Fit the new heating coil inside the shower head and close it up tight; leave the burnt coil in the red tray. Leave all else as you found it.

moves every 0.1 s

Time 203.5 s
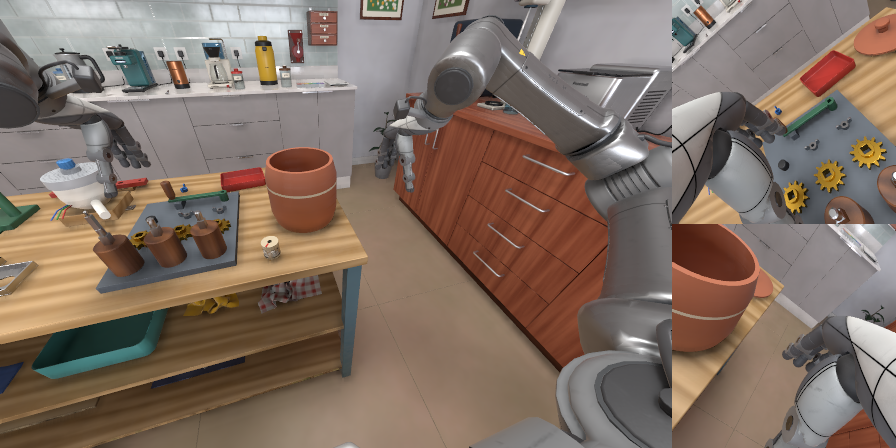C539 R533565367500600500471500596104t509490633i525612635m507613635r489613631e617549320 L403554345500600500529500404104t509510633i525388635m506387635r489387631e357543259 E483538

R500499499 L500499499
E510500
E536500
E569500
E597500
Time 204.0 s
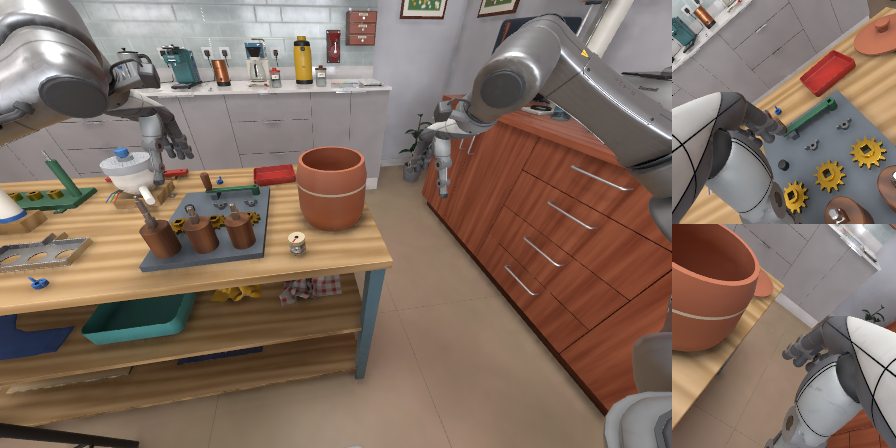C539 R557565359500600500488500599104t509490633i525612635m507613635r489613631e632549299 L425554360500600500512500401104t509510633i525388635m506387635r489387631e366543283 E493538

E609500
E600501
E572501
hold
hold
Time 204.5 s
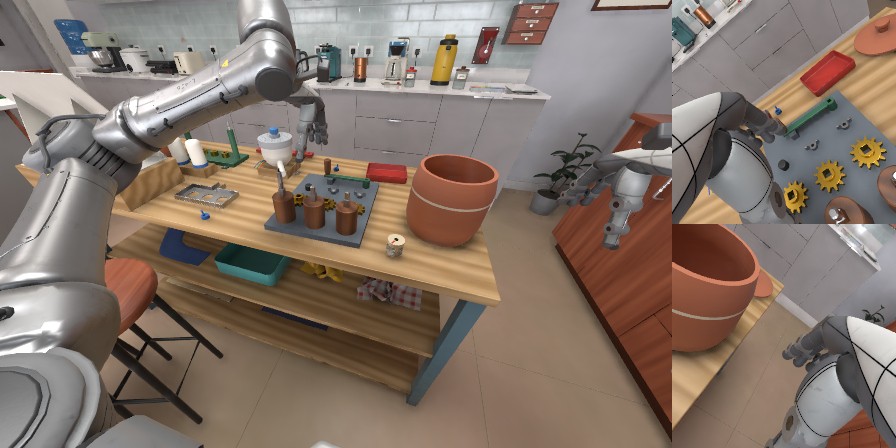C539 R608565324500600500530500596104t509490633i525612635m507613635r489613631e651549238 L488554379500600500470500405104t509510633i525388635m506387635r489387631e402543333 E517538

hold
hold
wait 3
R499497499 L499498499
R499493499e500495502 L499494499e501496501
R499488499e500489501 L499488499e501489501
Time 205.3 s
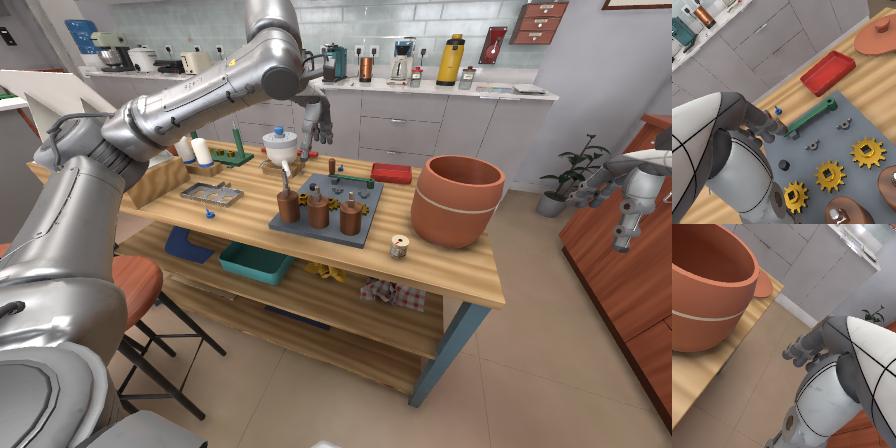C539 R609565323500600500531500595104t509490633i525612635m507613635r489613631e651549237 L489554379500600500469500405104t509510633i525388635m506387635r489387631e403543334 E518538

R500483499e500484501 L500482499e501484501
R500478499e500481502 L499478499e501480501
R499473499e499477503 L499473499e502476501
R499470499e499475503 L499470499e503475501
R499473499e499477503 L500473499e503477501
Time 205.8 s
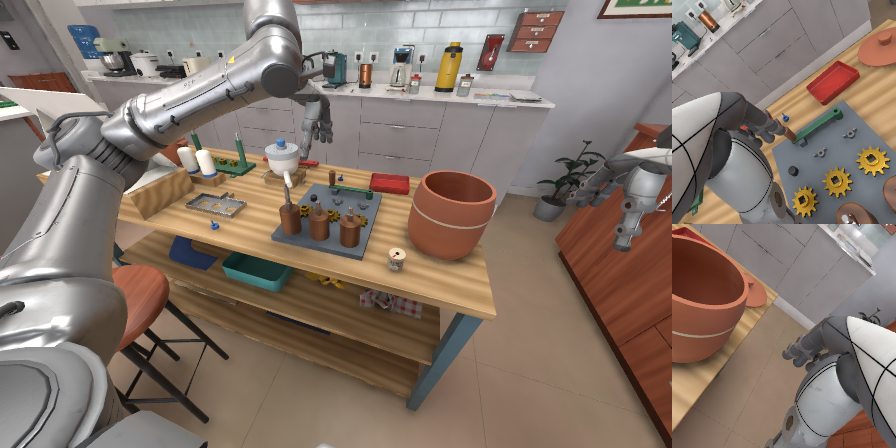C539 R609564323500600500531500595104t509490633i525612635m507613635r489613631e651548237 L489553379500600500469500405104t509510633i525388635m506387635r489387631e403542334 E518538

R499479499e500481502 L500479499e502481501
R499480499e500482502 L500480499e501482501
R500479499e500481502 L499479499e501481501
R500478499e500480501 L499478498e501479501
R499478499e500479501 L499477498e501479501
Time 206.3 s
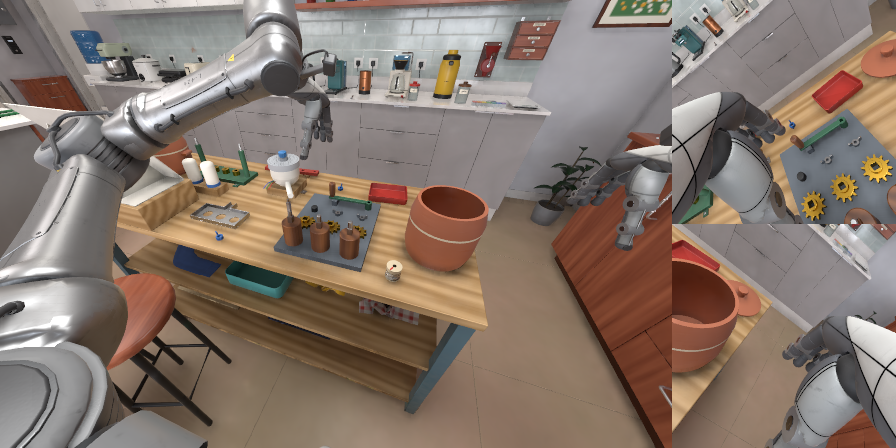C539 R609564323500600500531500595104t509490633i525612635m507613635r489613631e651548237 L489553379500600500469500405104t509510633i525388635m506387635r489387631e403542334 E518538

R499476499e499478502 L499476499e502478501
R499478499e499480502 L499479500e502480501
R499481499e500483502 L499481499e501483501
R499479499e500481502 L500478499e502481501
R500480499e500481502 L500480499e502481501
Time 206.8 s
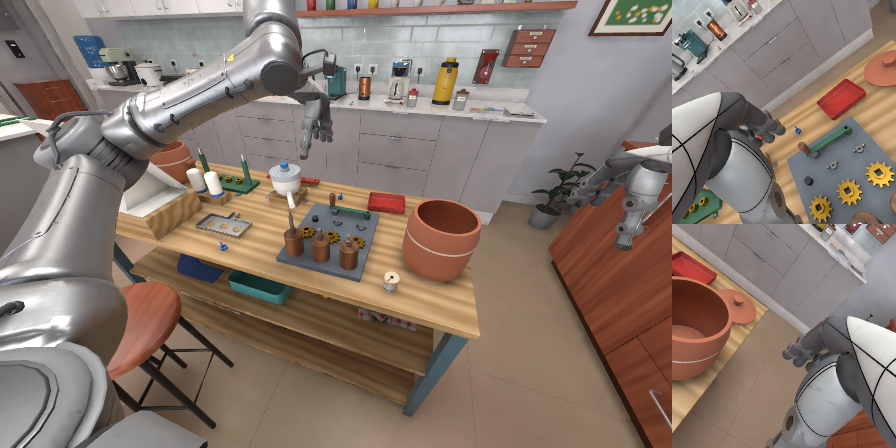C539 R609563323500600500531500595104t509490633i525612635m507613635r489613631e651548237 L489552379500600500469500405104t509510633i525388635m506387635r489387631e403542334 E518538

R500478499e500481502 L499479499e501480501
R499477499e500479502 L499478499e501479501
R499478499e500479501 L499478499e501479501
R499482499e500481500 L499482498e500482501
R499487499e500486501 L499487499e500487501
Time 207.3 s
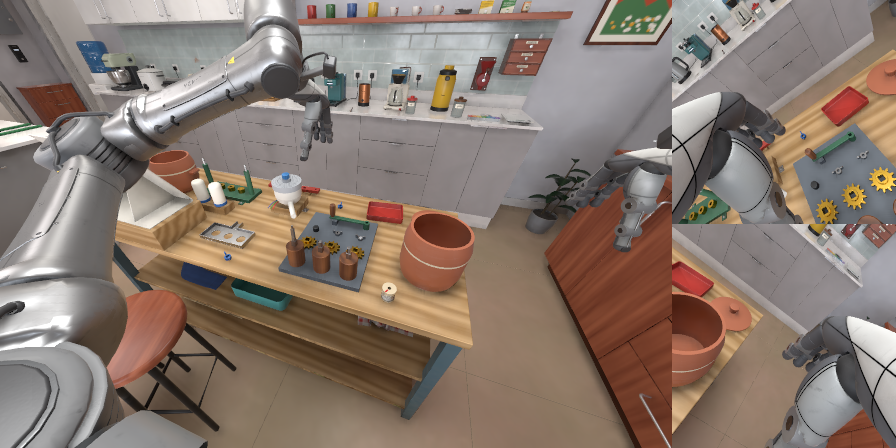C539 R609565323500600500531500595104t509490633i525612635m507613635r489613631e651549237 L489554379500600500469500405104t509510633i525388635m506387635r489387631e403542334 E518538

R499493499 L499494499e501495501
Le502499501
hold
hold
hold
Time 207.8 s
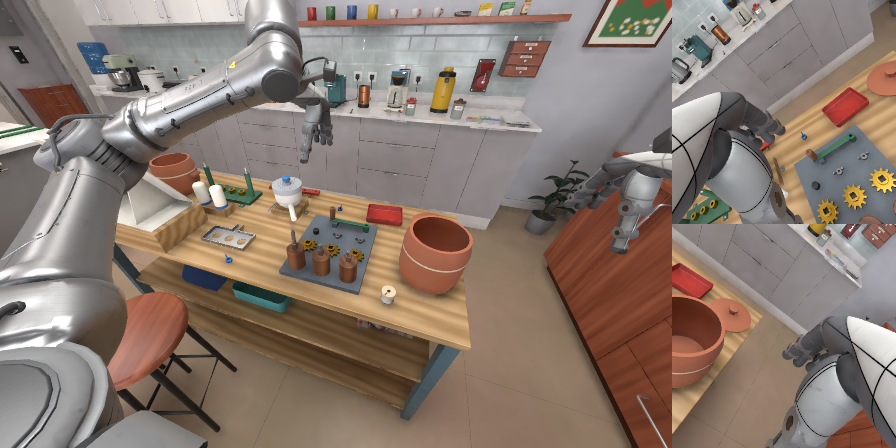C539 R609566323500600500531500595104t509490633i525612635m507613635r489613631e651549236 L489555379500600500469500405104t509510633i525388635m506387635r489387631e403543334 E518538

B500501499
B502507492
B504517478
B507529464
L496500501 B510539452
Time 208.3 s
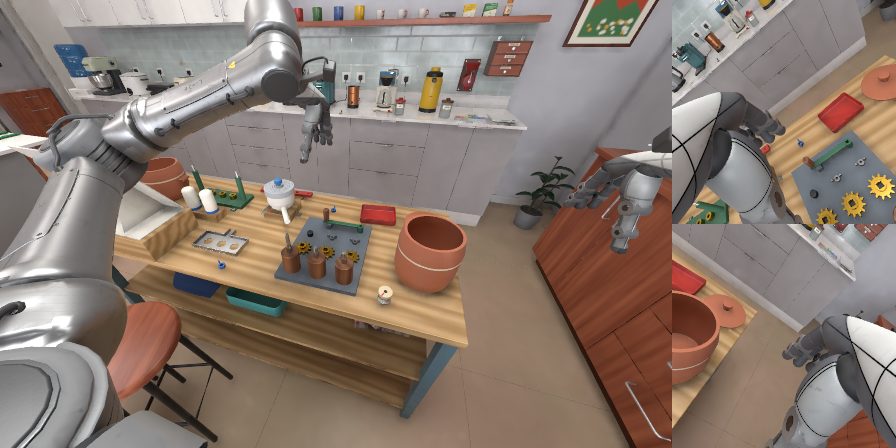C539 R608566323500600500531500595104t509490633i525612635m507613635r489613631e650549238 L489554379499600500469500405104t509510633i525388635m506387635r489387631e401543334 E518538

B513547441
B515553433
B516557428
B517558426
B516557427
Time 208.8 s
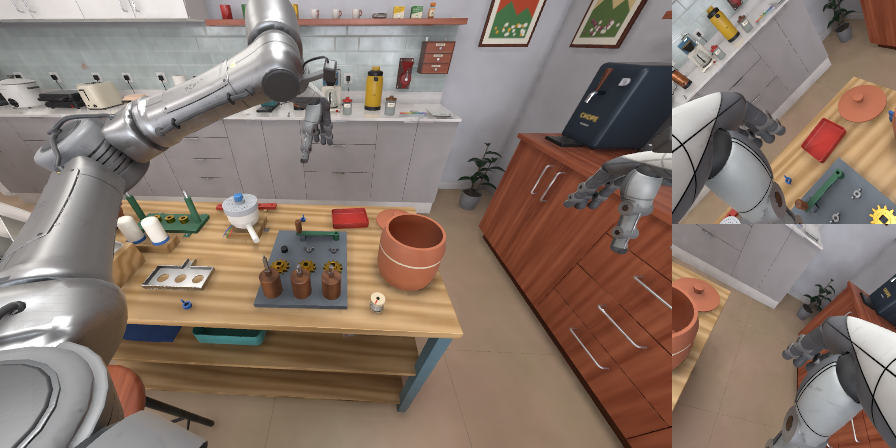C539 R609565323500600500531500595104t509490633i525612635m507613635r489613631e651549237 L489555379500600500469500405104t509510633i525388635m506387635r489387631e403543334 E518538

B515553432
B513548439
B511541448
B508531460
B505520474
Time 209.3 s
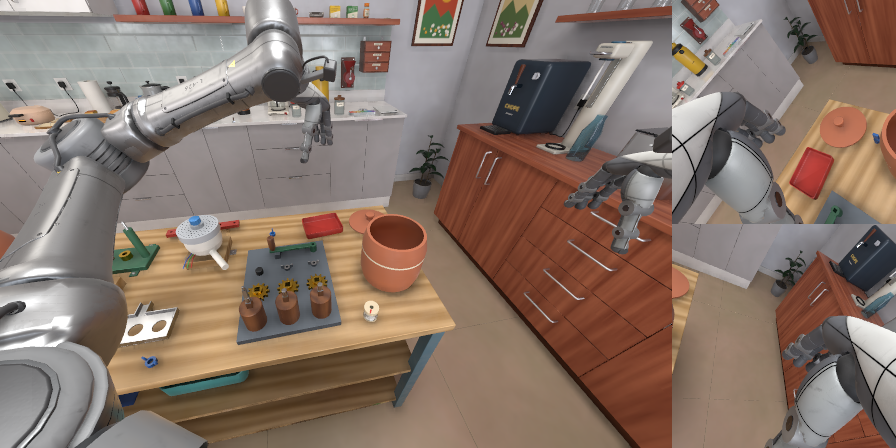C539 R609565323500600500531500595104t509490633i525612635m507613635r489613631e652549236 L489555378500600500469500405104t509510633i525388635m506387635r489387631e404543333 E518538

B502509489
hold
hold
hold
hold
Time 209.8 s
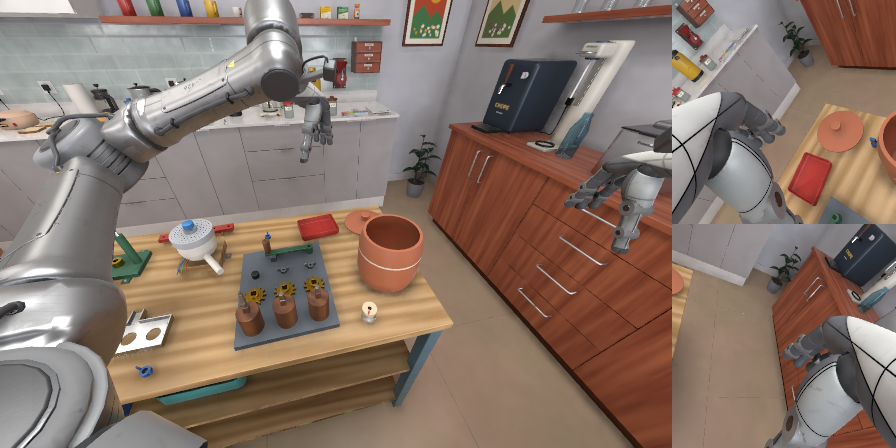C539 R608565323500600500531500595104t509490633i525612635m507613635r489613631e651549237 L489554378500600500469500405104t509510633i525388635m506387635r489387631e402543334 E518538

hold
hold
Lr500507501
Lr499535497
Li501500500r499565471
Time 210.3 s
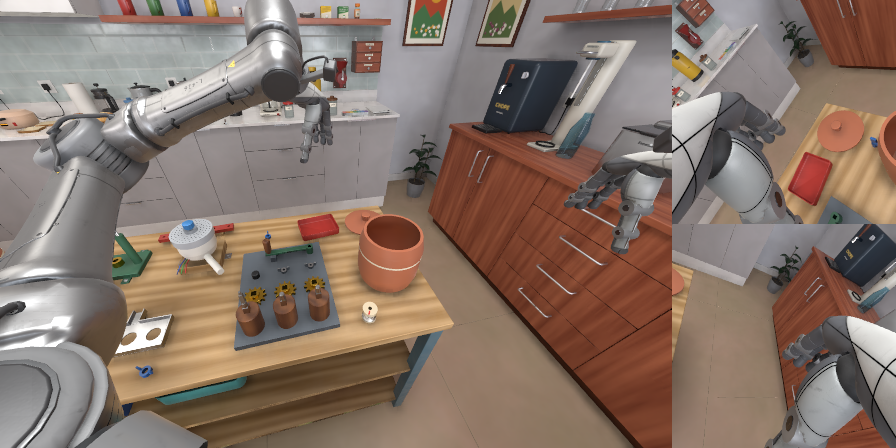C539 R609565323500600500531500595104t509490633i525612635m507613635r489613631e651549237 L489554379500600500469500405104t509510633i525388635m506387635r488398632e403543334 E518538

Lr500558449
Lr500532446
Lr500507467
Lr501501488
Lr501500496
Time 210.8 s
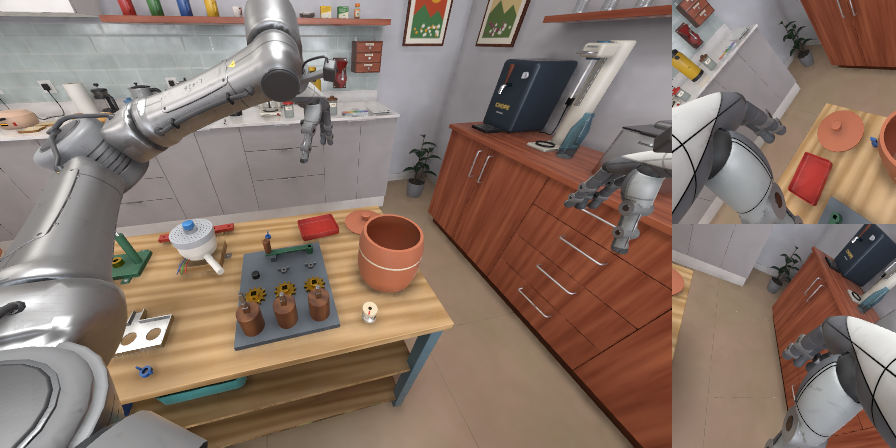C539 R609565323500600500531500595104t509490633i525612635m507613635r489613631e651549237 L489554379500600500469500405104t509510633i526388635m506387635r488456573e403543334 E518538

L495501499500503500500t501495501i500504501m500503500
L487504500500509500500t501492501i500507501m500507500
L477509501500516500500t502489500i500510500m500510500
L466514502500523499500t502489500i500510500m500511500
L458517503500529499500t502490500i500510500m500511500
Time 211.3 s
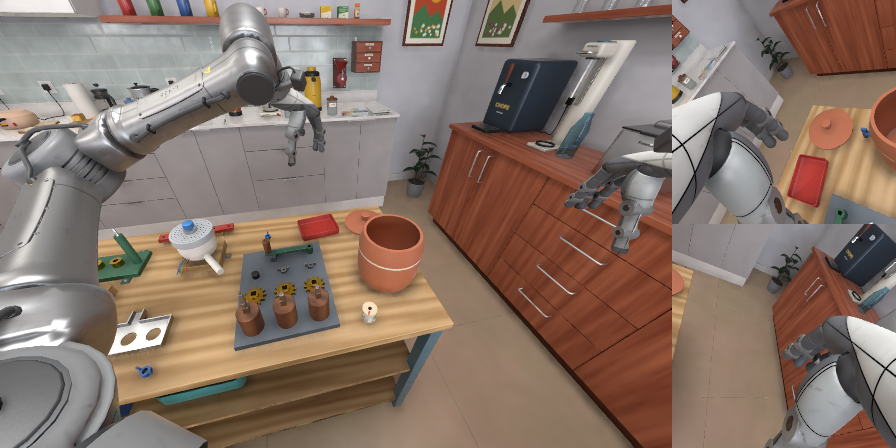C539 R609565323500600500531500595104t509490633i525612635m507613635r489613631e651549236 L480559379500600500448500414084t511498634i526399636m506397635r489456571e392546328 E518538

L454518504500532500500t502491500i500510500m500511500
L456518504500532500500t502490500i500510500m500511500
L462517504500528499500t502489500i500510500m500511500
L467514503500524500500t502490500i500510500m500511500
L472511502500520500500t501496500i500506500m500503500
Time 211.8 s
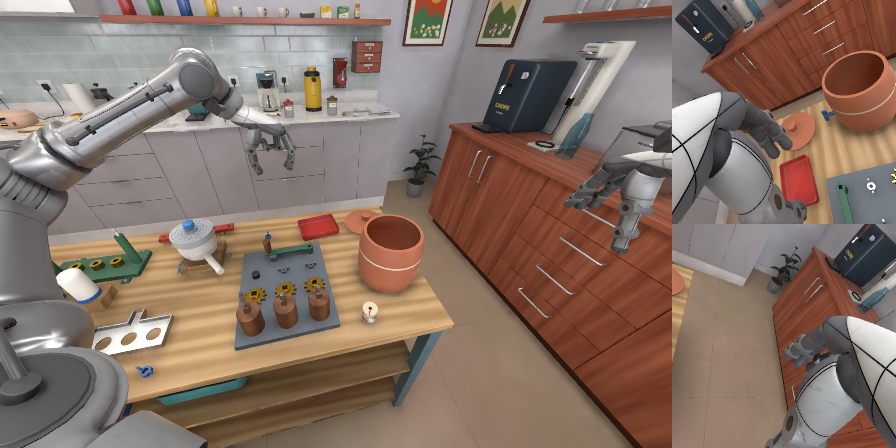C539 R609565323500600500531500595104t509490633i525612635m507613635r489613631e652549237 L459568382500600500412501453053t513483634i526414636m506415635r489456571e377550315 E518538

L472511502500520501500t500490499i499506499m500506499r500500499
L467514502500525501500t500502500i500502500m500501500r500501500
L463516503499528501500t500499500i500503500m500504500
L463516503499527500500t500497500i500502500m500502500
L468514503500524500500t502475495i499512498m500511497r500499498
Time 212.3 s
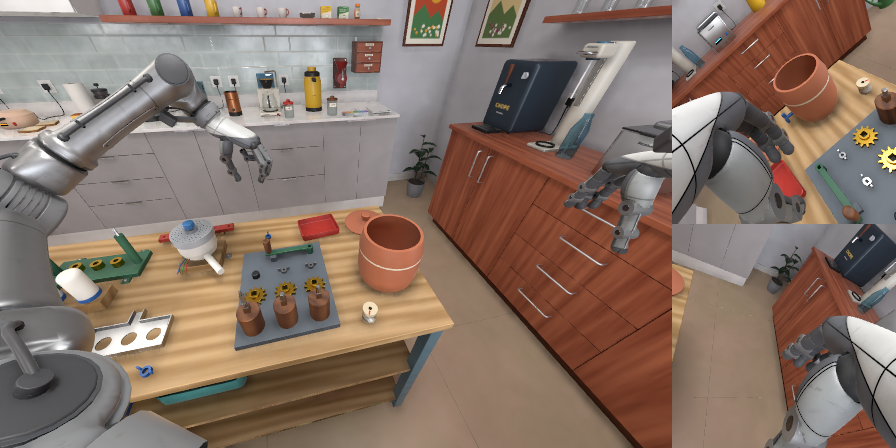C539 R609565323500600500531500595104t509490633i525612635m507613635r489613631e652549237 L441576384501600500400501497043t514479634i525420636m506420635r489457571e376555314 E518538

L473512502500520501500t500499500i500501500m500501500r500499500
L473512501500520502500t499504501
L467514502500525502500r500500501e514504514
L463516503500528501500t499505501e515497515
L464516503500527501500e515492515
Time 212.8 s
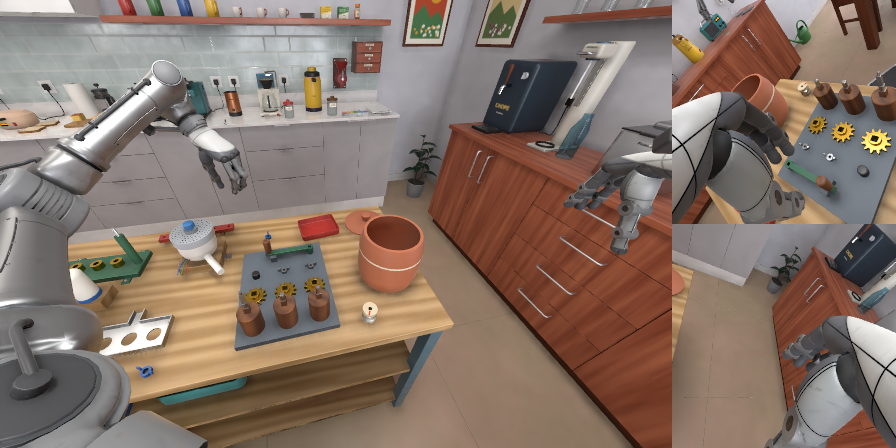C539 R609566323500600500531500595104t509490633i525612635m507613635r489613631e652549236 L424584386502600500408501540040t514477634i525421636m506421635r489456571e380557319 E518538

L468514502500524502500e515491514
L473511502500521502500e515486513
L476509502500519502500e515473511
L475510501500519502500e518464512
L472511501500520502500e524463513
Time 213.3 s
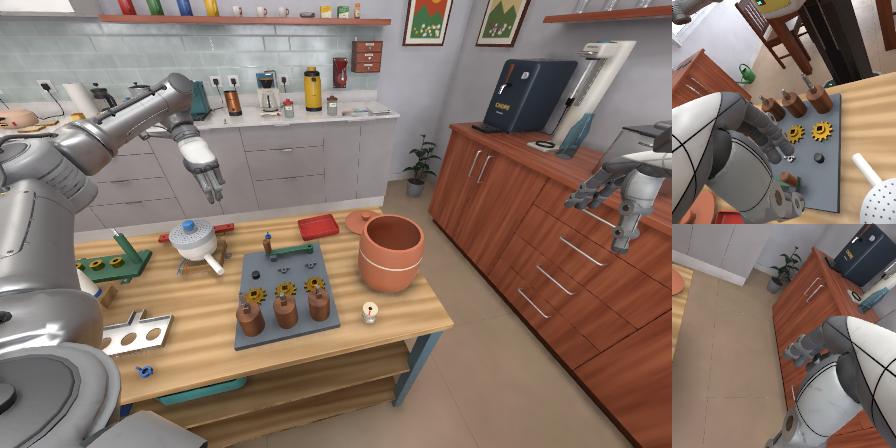C539 R609565323500600500531500595104t509490633i525612635m507613635r489613631e652549236 L409592387501600499431501572040t514478634i525421636m506421635r489456571e387545323 E518538

L471512501500521501500e530469517
L470512502501522501500e534476519
L469511502501523502500e536486521
L468511502501524502500e538495522
L468512503501525502500e535506522
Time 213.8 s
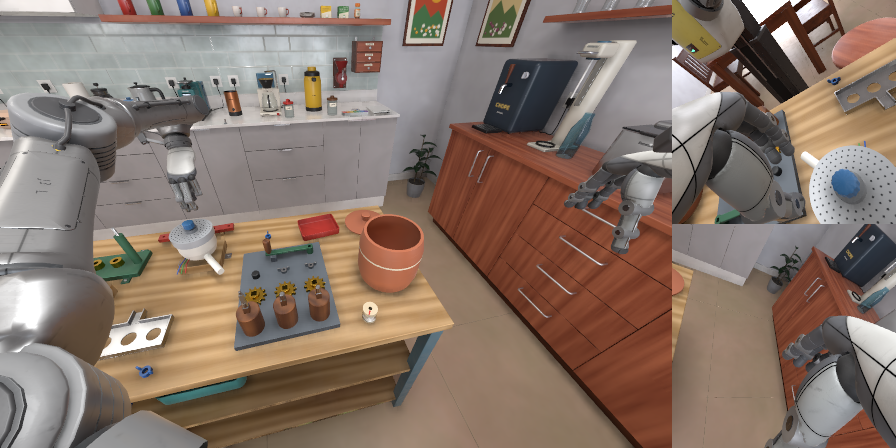C539 R609565323500600500531500595104t509490633i525612635m507613635r489613631e652549236 L392599389501600500465501594040t514478634i525421636m506421635r489456571e402534331 E518538

L473512502500521502500e524515516
L484514500500513501500e509517508
L493512499500507501500e502514504
L497505498
L500500498
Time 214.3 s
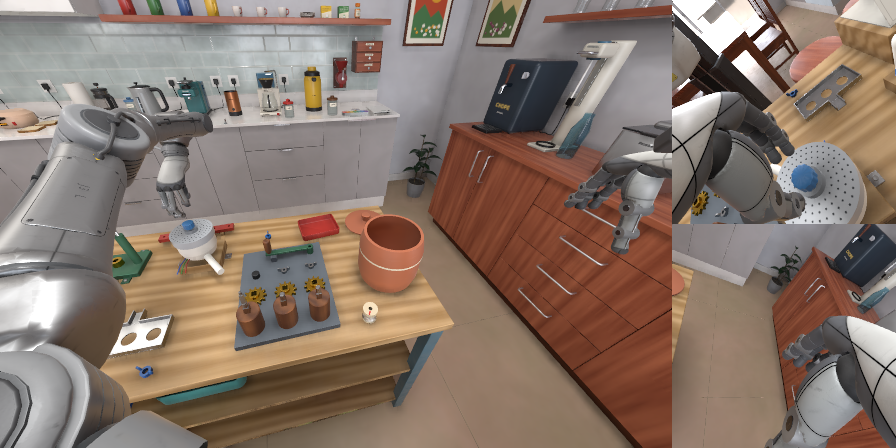C539 R609565323500600500531500595104t509490633i525612635m507613635r489613631e652549236 L384605390501600500487500599040t514478634i525421636m506421635r489456571e406539335 E518538

hold
hold
hold
hold
L502498496
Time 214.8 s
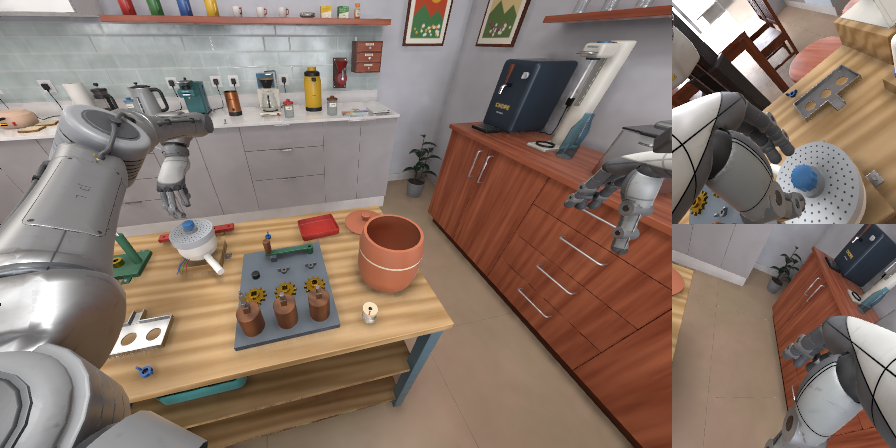C539 R609565323500600500531500595104t509490633i525612635m507613635r489613631e652549236 L384605390500600500487500599040t514478634i525421636m506421635r489456571e406539335 E518538

L502498495
hold
hold
hold
L502507495
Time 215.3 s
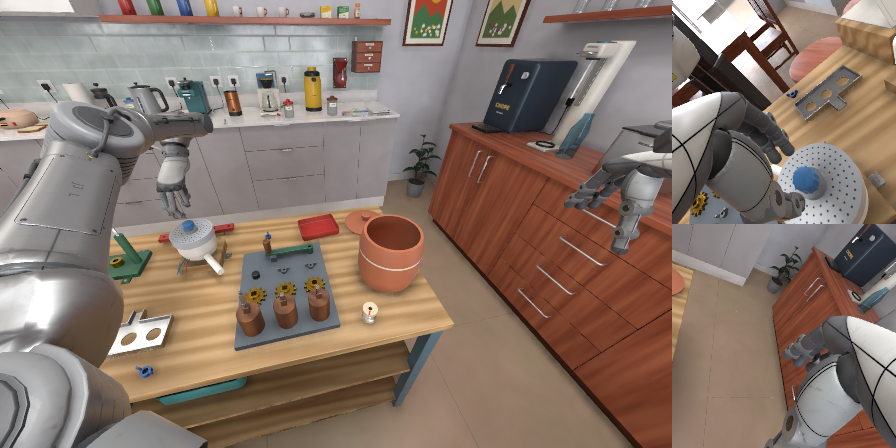C539 R609565323500600500531500595104t509490633i525612635m507613635r489613631e652549236 L384605389500600500487500599040t514478634i525421636m506421635r489456571e405538334 E518538

L503516491
L502521491
L501521494e495512498
L501518496
L500512498
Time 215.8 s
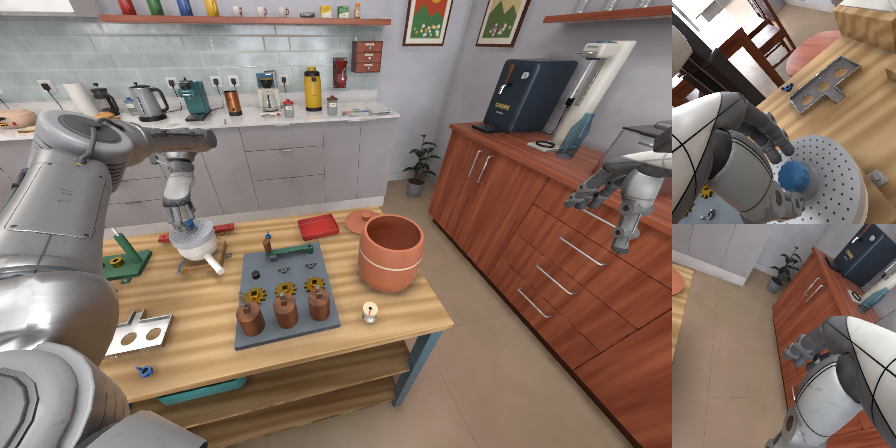C539 R609565323500600500531500595104t509490633i525612635m507613635r489613631e652549236 L385616386500600500487500599040t514478634i525421636m506421635r489456571e401540332 E518538

L500506498
hold
hold
hold
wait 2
L501498499
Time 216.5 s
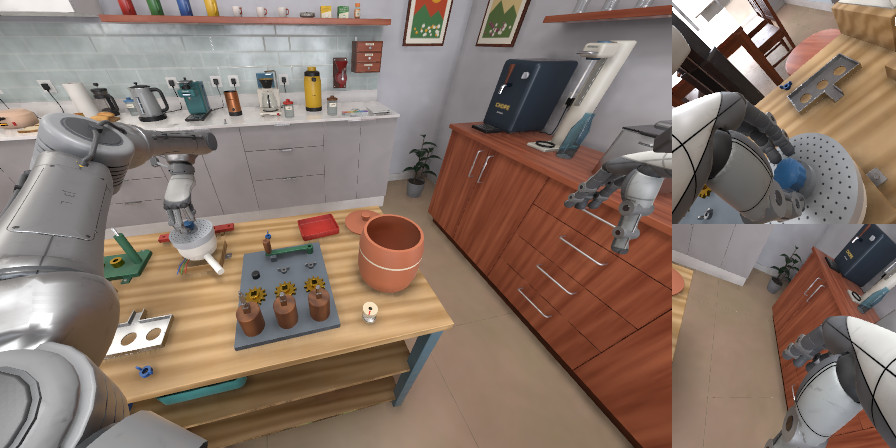C539 R609565323500600500531500595104t509490633i525612635m507613635r489613631e652549236 L385617386500600500487500599040t514478634i525421636m506421635r489456571e400541332 E518538

hold
L500498499
hold
hold
hold
L501499498500499500500t501495500i500504500m500503500
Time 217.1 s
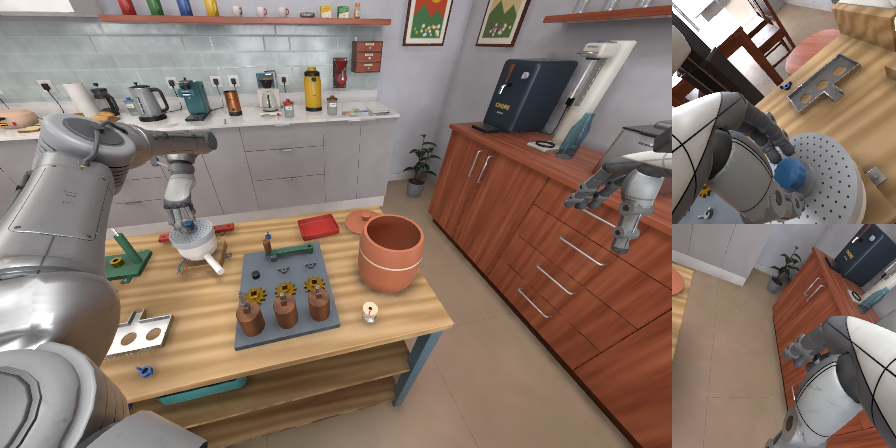C539 R609565323500600500531500595104t509490633i525612635m507613635r489613631e652549236 L385617387500600500487500599040t514478634i525421636m506421635r489456571e401542332 E518538

L501499498500498500500t501492500i500507500m500506500
L501499498500498500500t502489500i500510500m500510500
L500499498500498500500t501495500i500506500m500510500
L500499498500498500500t500501500m500505500
L500499498501497500500t500497499i500503499m501500500
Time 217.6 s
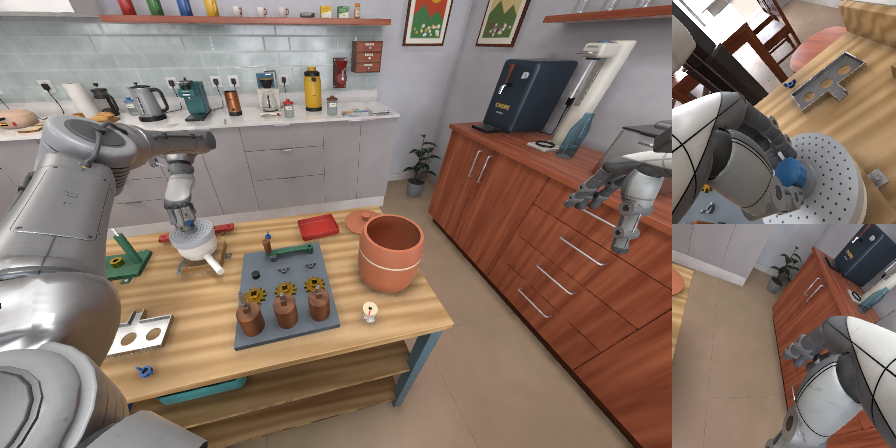C539 R609565323500600500531500595104t509490633i525612635m507613635r489613631e652549236 L385617387500600500483500599027t515473635i526429636m506430636r489456571e401542332 E518538

Lt502478494i499511497m500507497r500500498
L500499499500498500500t505461484i497519493m499516492r500500497
L501499499500497500500t507450475i496525490m499523488r500500497
L501498498500496500500t507452476i496526490m499522489r500500497
L500498498500493500500t506453476i496527489r500500497
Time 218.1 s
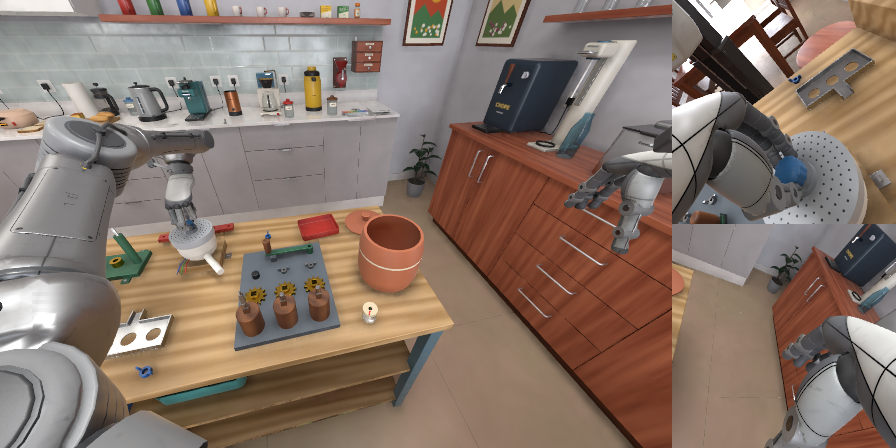C539 R609565323500600500531500595104t509490633i525612635m507613635r489613631e652549236 L385617387500600500477500597022t515469634i527430636m508431634r489456567e401543332 E518538

L500498498500489500500t506453475r500500497
L500498498500485500500t506455477i495525490m499520490r500500497
L500498498500481500500t506457479i496524491m499519491r500499497
L500498497500475501500t505459481i496523491m499518492r500499497
L500498497501469500500t505461483i496522492m499517493r500499497
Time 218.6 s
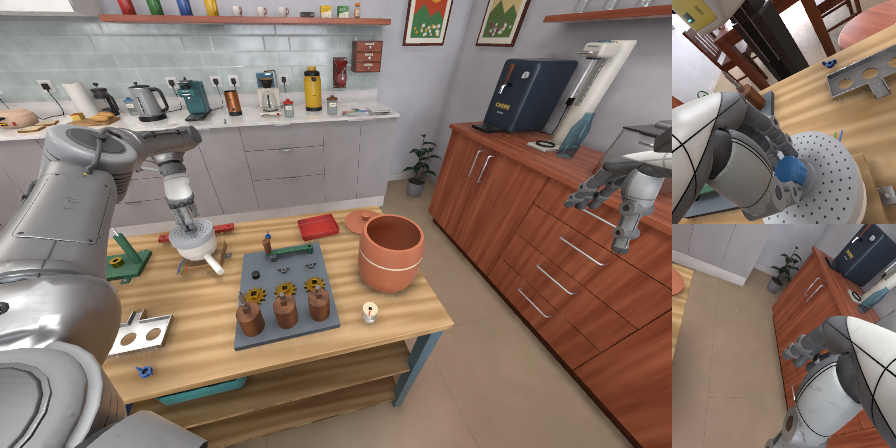C539 R609565322500600500531500595104t509490633i525612635m507613635r489613631e652549236 L385617387499600499444500583022t515469634i526430636m506432634r489455563e400545332 E518538

L500498497501460500500t504463484i496521492m500515493r500499498e474499484
L500499497500451500500t504464485i497520493r500499498e460497471
L500499497500447500500t504465485m500514493r500499499e451495460
L500498498501447499500t504465486i497519494m500513495
L500497497502447499500t504465486
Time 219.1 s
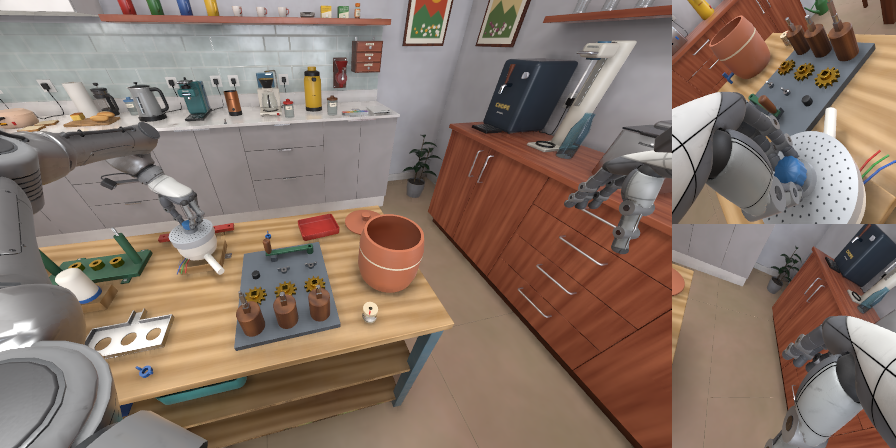C539 R609565323500600500531500595104t509490633i525612635m507613635r489613631e652549236 L385617387499600499400499506022t515469634i527430636m506432635r489454560e379542315 E518538

L501498497501446500500t504463484i496520493m500515494
L501498497501447500500t504463485
L501498497501448500500t504464485i496519493m499514493
L501499497502455500500t504465486m499514494
L501499497502462500500t504466486
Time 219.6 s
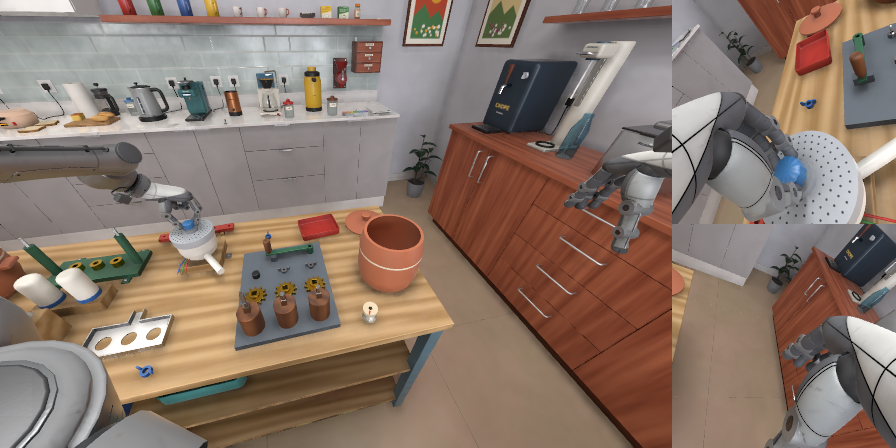C539 R609565323500600500531500595104t509490633i525612635m507613635r489613631e652549237 L384617387499600499434498425022t515469634i527430636m506432635r489454560e365532292 E518538

L501499497501466500500t504464485i496520493m500514494
L502499498501468500500t504464485
L502498498501469500500t504463484i496521492m499515493
L503498498501470500500t504463484
L503499498501468500500t504463484
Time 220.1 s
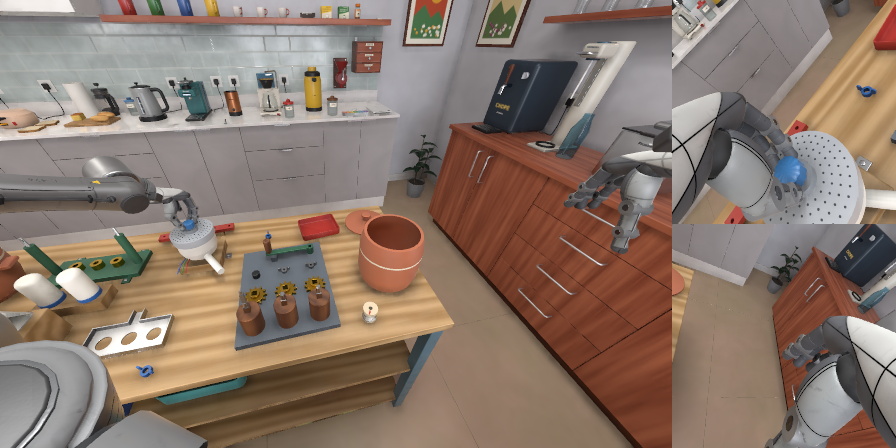C539 R609565323500600500531500595104t509490633i525612635m507613635r489613631e652549237 L384617387500600499487499401022t515469634i527430635m506432634r489454560e361532283 E518538

L503498498501464500500t505462483m500515493
L503498498501459500500t505461483i496522492m500516493
L503498499501454501500t505460482
L503498499501450501500t505460482i496523492e513502530
L503498499500448501500t505460482
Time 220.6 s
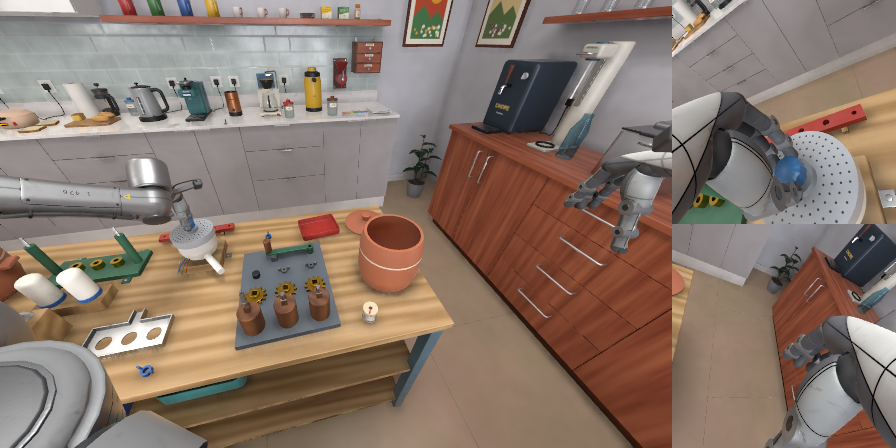C539 R609565323500600500531500595104t509490633i525612635m507613635r489613631e652549237 L384617387501600500565500424022t515469634i527430636m506432634r489454560e363533289 E518538

L503498500500447501500t505461483
L502498500500447501500t504462484i495522492m500515494
L502498500499447501500t504464485i495521492m500514494
L502498500499447501500t504465486i495519493m500512495e532504544
L502499500499448501500t504467487e534501540
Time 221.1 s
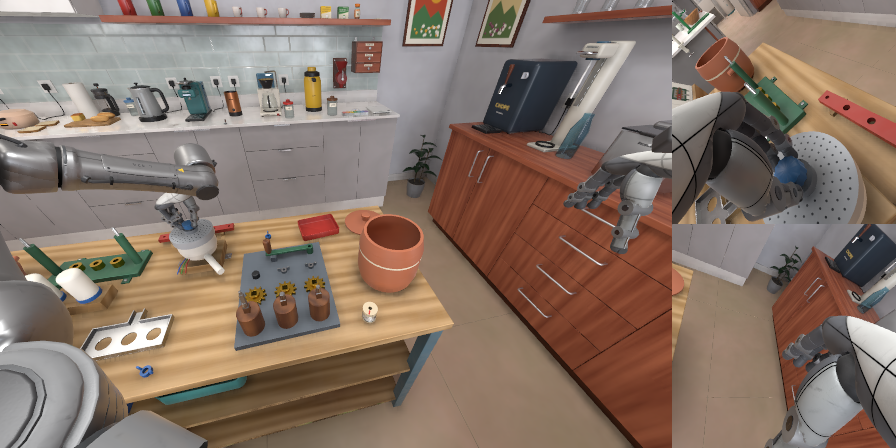C539 R609565323500600500531500595104t509490633i525612635m507613635r489613631e652549237 L384617386500600501599500511022t515469634i526430636m506433635r489454560e375535309 E518538

L502497500499458501500t504467487i496519493
L501495500499472500500t504467487
L501495500500486500500t504467487
Lt504466486i497520493m501513494
L500496499500499500500t504466486
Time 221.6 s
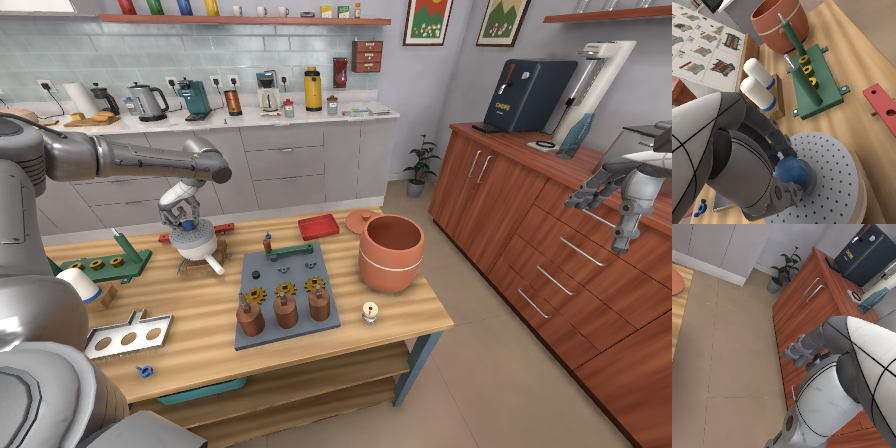C539 R609565323500600500531500595104t509490633i525612635m507613635r489613631e652549236 L385617386500600500589500545022t515469634i526430636m506432635r489454560e383536317 E518538

Lt504466486
Lt503470489i497517494m500512495
L500496500500501501500t501487497i499507498m500505498
L500496500501502501500t500501500i499500500m499500500
L500497500501502500500i500499500
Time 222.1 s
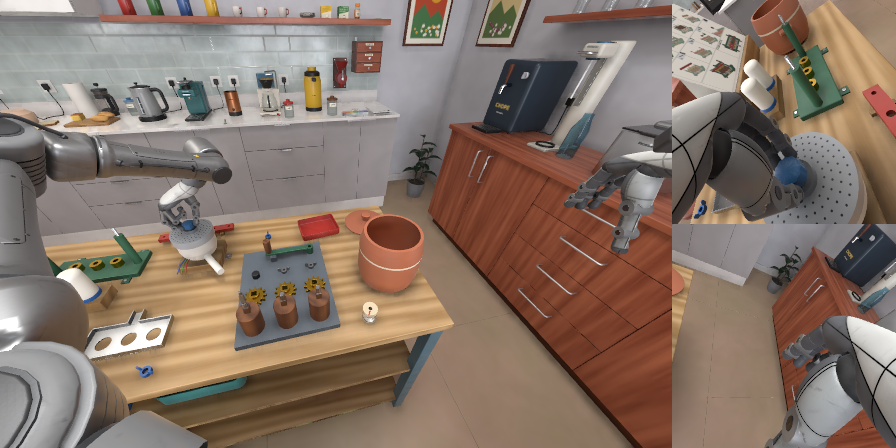C539 R609565323500600500531500595104t509490633i525612635m507613635r489613631e652549236 L385616386500600500590500544025t515471635i526428636m506431635r489454560e383536318 E518538

L500497500500503500500m500499500
L500498500500505500500t500500499i500499500
L500499500500509500500t500501500i500498500m501498500
L500500499500524500500t499505499i500494499m501495499r500501502
L500500499500542500500t499506500m501493499r500501506e480493476
